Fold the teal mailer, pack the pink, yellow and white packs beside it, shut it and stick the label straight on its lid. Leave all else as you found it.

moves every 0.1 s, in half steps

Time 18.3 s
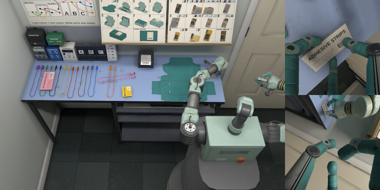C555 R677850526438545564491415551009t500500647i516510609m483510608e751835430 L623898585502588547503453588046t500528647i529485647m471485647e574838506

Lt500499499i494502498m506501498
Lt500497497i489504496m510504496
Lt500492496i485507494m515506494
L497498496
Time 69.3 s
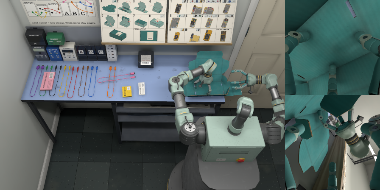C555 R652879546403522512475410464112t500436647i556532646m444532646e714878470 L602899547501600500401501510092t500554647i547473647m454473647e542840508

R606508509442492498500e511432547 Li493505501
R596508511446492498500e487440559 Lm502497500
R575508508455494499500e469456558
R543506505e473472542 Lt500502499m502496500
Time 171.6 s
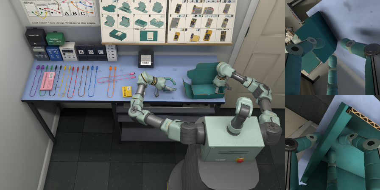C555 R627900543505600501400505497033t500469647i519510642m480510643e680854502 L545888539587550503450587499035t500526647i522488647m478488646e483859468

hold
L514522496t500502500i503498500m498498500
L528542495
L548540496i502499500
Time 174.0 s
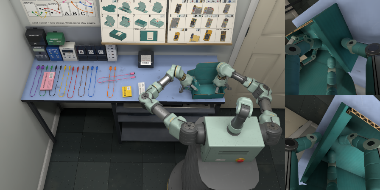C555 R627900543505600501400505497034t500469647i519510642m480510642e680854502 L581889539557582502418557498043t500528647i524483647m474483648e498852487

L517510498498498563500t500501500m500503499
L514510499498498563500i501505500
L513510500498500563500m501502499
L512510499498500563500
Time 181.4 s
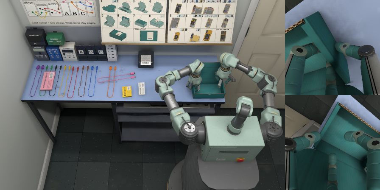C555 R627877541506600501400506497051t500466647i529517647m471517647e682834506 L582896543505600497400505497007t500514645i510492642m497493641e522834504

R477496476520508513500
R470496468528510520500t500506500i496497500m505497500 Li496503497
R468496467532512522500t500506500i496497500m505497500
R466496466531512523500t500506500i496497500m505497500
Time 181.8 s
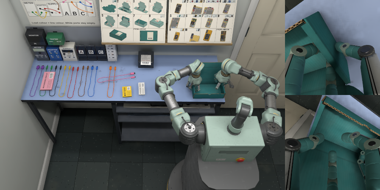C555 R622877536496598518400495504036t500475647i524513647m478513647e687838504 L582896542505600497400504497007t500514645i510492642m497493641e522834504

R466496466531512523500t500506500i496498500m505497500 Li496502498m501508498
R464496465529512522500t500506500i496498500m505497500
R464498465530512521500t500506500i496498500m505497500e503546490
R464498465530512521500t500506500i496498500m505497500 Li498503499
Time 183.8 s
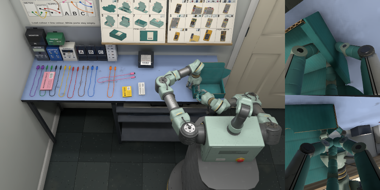C555 R587879518470556577417445507000t500494647i507504647m494504648e665870498 L582897543505600497400505497007t500514645i510493642m497493641e522834504

R465514522t500505497m507496496
R470514530
R477512531 Li498502499m500509499
R484508530
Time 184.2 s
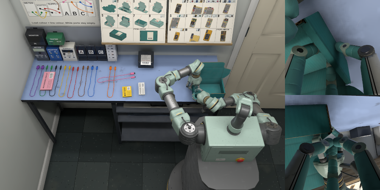C555 R581882523470556577417445507000t500494647i507504647m494504648e663868499 L582897543505600497400505497006t500514645i510493642m497494640e522834504

R489506528m506496496
R495502518t500504497
hold
R500498500t500504498
Rm506497497
Lm501509497
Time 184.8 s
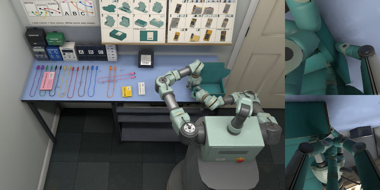C555 R580883526469556577417445507000t500493647i507504647m494504647e663867499 L582897543505600497400505497006t500514645i510493642m497494641e522834504

hold
R507500504500504500500
R511502508500508500500e504496500
R510510507
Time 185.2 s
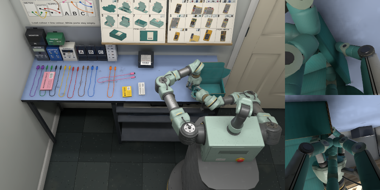C555 R581883527471556578417445509000t500493647i507504647m494504648e663867499 L582897543505600497400505497006t500514645i510493642m497494640e522834504

R505514503
R501516498t500504498
R501516498t500503498m505497497 L498508499
R499520497t500512492i482489488m519489486 L498510499
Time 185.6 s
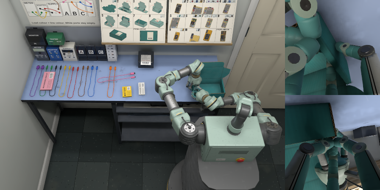C555 R582885528472555579418444510000t500496645i507505647m494506648e664868499 L582897543505600497400504497006t500514645i510493642m497494640e522834504

R499522497t500522483i470482473m531482470
R499524497t500526478i465479464m536478461 L499510497
R500526496t500524482i468479468m533479466
Rt500520486i472481474m530480472
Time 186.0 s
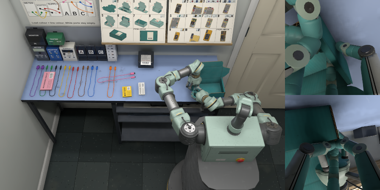C555 R582886528472554579418444509000t500499643i505507646m496507646e664868498 L582897543505600497400504497006t500515645i510493642m497494640e522834504

R500520496t500517490i477482480m526482478
R498508495t500513493i481484485m522484483
R497494496t500509496i486487490m518486488
R497482496t500505498i491489494m513488492
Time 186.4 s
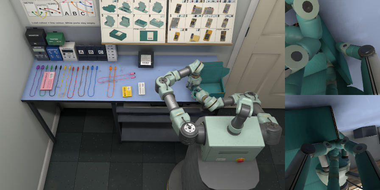C555 R582886528472555579418444510000t500499644i506508646m495508647e664868498 L582897543505600497400504497006t500515645i510493642m497494640e522834504

R501472494t500503499i494493496m509491495
R511466479e499490506
R520468459t500506497i492494495m510491493e502500501 Lt500493497m499508499
R527474446t500507496i491493494m512490492
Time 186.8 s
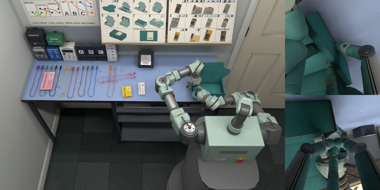C555 R583881525472556578417445510000t500496646i507506647m494506648e664867499 L582897543505600497400505497006t500515645i510493642m497494640e522835504

R528476447t500508496i490492494m513490492
R520484463t500509496i488492493m514489491 Lm501509498
R510490481t500510495i487491492m515489490
Rt500504498i495496497m507493495
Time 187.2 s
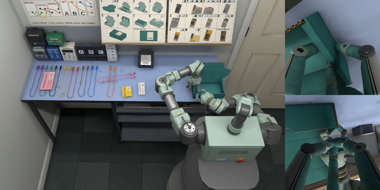C555 R587878518472556578417445510000t500496647i507505647m495506648e663870497 L582897543505600497400504497007t500515645i510493642m497494641e522834504

Rt500503498i496497497m506495496
R499498497t500503498
R503498499496500498500t500502498i496497497m506495496
R525492509483494489500t500495500i502501499m498499498
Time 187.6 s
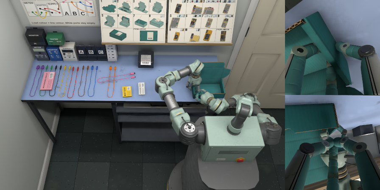C555 R587878518472556578417445510000t500495646i508505647m494506648e663871497 L582897543505600497400504497006t500515645i510493642m497494641e522834504

R550486518468488478500t500480501i514507501m485507500
R566480524458484473500t500476500i521512500m477513499
R571478524454482471500t500477500m479512500
R570478526454482471500
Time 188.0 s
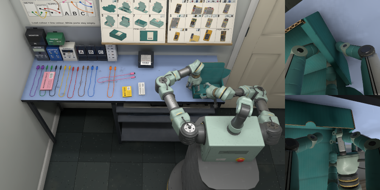C555 R599876522477578558408463513046t500468647i527516647m473516647e674858502 L582897543505600497400504497006t500515645i510493642m497494641e522834504

R568480525454482468500
R567482527454482468500t500499500i502501500e541436508
R566482529454482468500m500499500e530440507
R564482528454482471500t500501500e520444506
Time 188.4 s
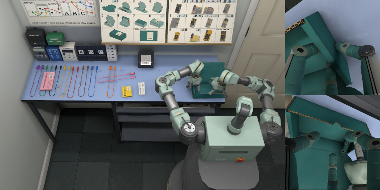C555 R612874527489595530402485510053t500465647i529517647m470518647e682845504 L582897543505600497400504497006t500515645i510493642m497494641e522834504

R564484528454482471500e510438507
R564486530455482469500e501436507
R560490532459482471500e496430507 Le501514498
R550504538472488480500e498450504
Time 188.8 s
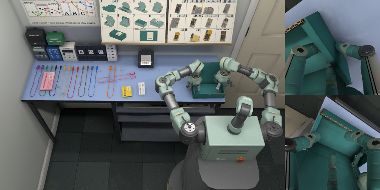C555 R623872532505600503400505500052t500466647i529517647m470517647e684833505 L582897543504600497400504497006t500515645i510493642m497494641e522834504

R537522545e496488503
R530534550
R526538548
R516524534
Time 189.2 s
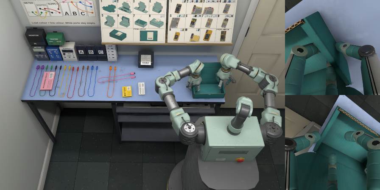C555 R629878541507600500400507499052t500466647i529517647m470517647e684833505 L582897543504600497400504497006t500515645i510493642m497494641e522836504

R508514515
R499532502
R499560497
R499582497
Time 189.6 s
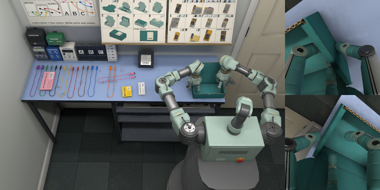C555 R629886542507600500400507499052t500466647i529517647m470517647e683838505 L582897543504600497400504497006t500515645i510493642m497494641e522836504

R499586497500500500500e489580487
R501574498
R499562497
R499548497
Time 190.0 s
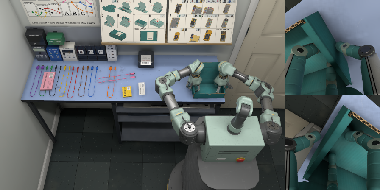C555 R629899542507600500400507499052t500466647i530517647m471517647e682851502 L582897543504600497400504497007t500515645i510493642m497494641e522835504

R499540497
R502534496
Rm499503501 L498506499498500499500
Lt500491497i497503498m503510497
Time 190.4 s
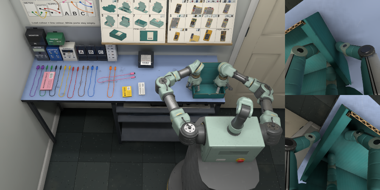C555 R629900542505600501400505499051t500466647i530515644m471514645e682853502 L582897542505600497400505497007t500515645i510493642m497494641e522836504

Ri499503503m499504502
Ri499504504m499505503
Ri498504504 Lt500494498m503505498
Ri498505504m499506503 Lt500498499i499501499m501503499
Lt500501500i501500500m499500500
Ri498506504m498507503 Lt500502500i502499500m498500500
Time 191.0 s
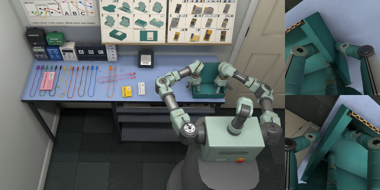C555 R629900542504600500400504499050t500466647i530515645m471514645e682853502 L582897542505600497400505497008t500515646i511492643m497493641e522836504

Rm498508503 Lt500503500i503499500m497499500
Ri498507504 Lt500504499i504498500m496499500
Rm498508503 Lt500513500i513493502m481493503
Rm498509503 Lt500516501i516492504m473489505
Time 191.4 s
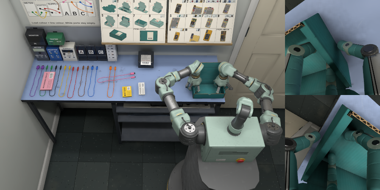C555 R629899542504600500400504498051t500466647i530516646m471515646e682853502 L582898542505600497400505497021t500522646i516489643m490490642e522836504

Ri498507504 Lm475491504
Lm489496502
Ri498508503m497509503 Lm498500501
Rm497510503
hold
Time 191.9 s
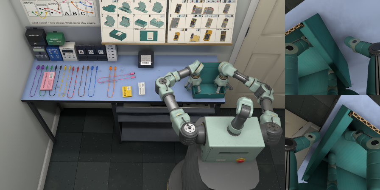C555 R629899542504600500400504498051t500466647i530516647m471516647e682853502 L582898542505600497400505497052t500534647i529483646m470483646e522836504

hold
R500534496m496510502
Ri498508503
Rm496511502 Li501500500
hold
Ri498508502m496511502 L500494500
L502470496503500504500
L504440493504502505500
Rm495511502 L506420489505502507500
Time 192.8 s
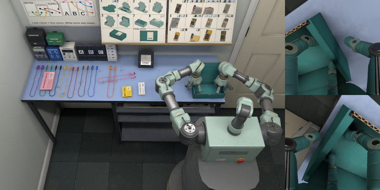C555 R629899542504600500400504498051t500466647i530517646m472516646e683853502 L582893542503600498400503498052t500534647i530483646m470483647e522833504

Ri498508503 L501420489505502507500
Rm495511502 L484444491
L465474497501502503500
L466504500
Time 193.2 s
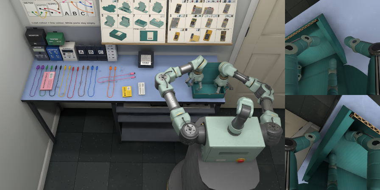C555 R629899542504600500400504498052t500466647i530517646m471517646e683853502 L580882540500600501400500499052t500534647i530483646m470483647e520825503

L481518501
L495526502
Rm495511503 L499526502
Ri498509503 L499530502
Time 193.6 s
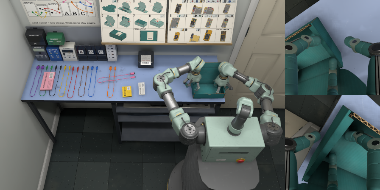C555 R629899542505600500400505498052t500466647i529517646m471518646e682853502 L578885540500600501400500499052t500534647i530484646m471484646e518826503

L497538501i500499501
L497538501i500498502
L495534502m500498502
Ri500508503 L495522502i499497503m500497502
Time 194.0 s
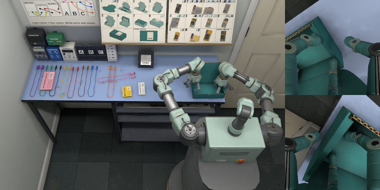C555 R629899542504600501400504498052t500466647i528518647m470518647e682853502 L578885540501600501400501499051t500534647i530485644m470485645e518827503

Rm496509502 L495508502i499496504
L496494500
Ri500508502m496508502 L497484501i500496503m500497502
L500484500m500499501
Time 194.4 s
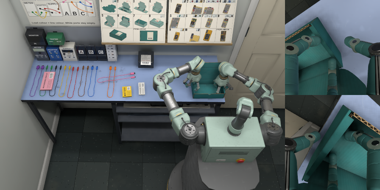C555 R629899542504600500400504498052t500466647i530517646m471518647e682853502 L578884540500600500400500499053t500534647i530482648m470482647e518826503

L500488500i500500499m500501500
Li500502498
Rm494508503 Lm500501499
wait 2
Rm493508503
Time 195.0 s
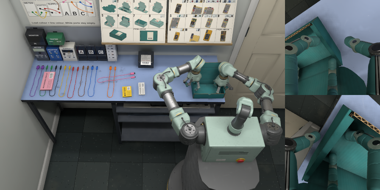C555 R629899542504600501400504498052t500466647i530517646m471518646e683853502 L578883540500600501400500499053t500534647i530482647m470482647e518825503

Ri498509503 L499500502
L498500504
Rm493507503
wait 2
R500496496m493507503 L482478491t500504500i503499500m497498500
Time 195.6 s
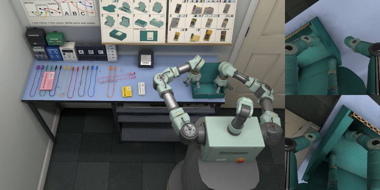C555 R629899542504600500400504498052t500466647i530517646m471517646e683853502 L577883540500600501400500499053t500534647i530482647m470482647e518825503

R501460494 L463456480t500513500i511494500m489494500
R498426495m493506502e500436516 L437442469t500520500i517490500m483490500
R500398491i501498499m500499499e502420517 L421448465t500524500i522488500m478488500
R514396483i501493498m505494498e519424508 L406462481t500526500i523487500m477487500
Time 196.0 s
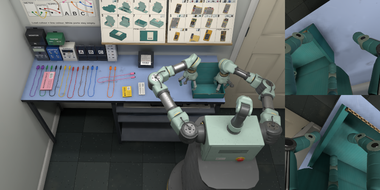C555 R629890542507600500400507499060t500466647i528525649m465523649e684843504 L568875537500600501400500499091t500554647i546473647m454473647e509820498

R534408475i501493498e534428500 L397480506i518490500m482490500
R561428467m504496499e559446487 L391492525t500510499i510494499m490494499
R580442457m502498499 L391496534499502502500
R592454447 L391494534t500502500
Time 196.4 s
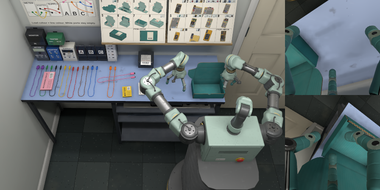C555 R638875536507600501400507499052t500466647i529518647m470518647e694832502 L549872540500600500400500499130t500572647i563464647m437463647e498817491

R591460440i500499500 L392494533t500501500
R588462438 L390494532
R581464442 L395494530500502500500
R556476460 L428496520
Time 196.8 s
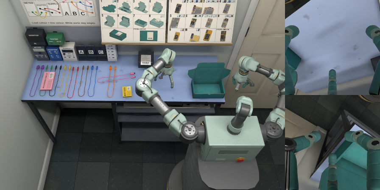C555 R654869526507600501400507499052t500466647i529517647m471517647e711825493 L529872546500600500400500500131t500573647i563463646m436463647e492816486

R527488478 L466498509
hold
hold
L502498496
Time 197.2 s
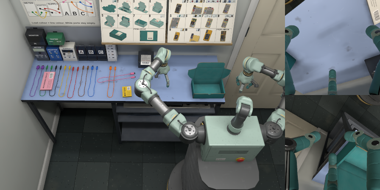C555 R657867523507600500400507499052t500466647i529517647m471517647e714824491 L524872548500600500400500501131t500573647i563463646m436463647e491816485

L502498496502500501500
B500503500
B501508500
L499498497 B501515500
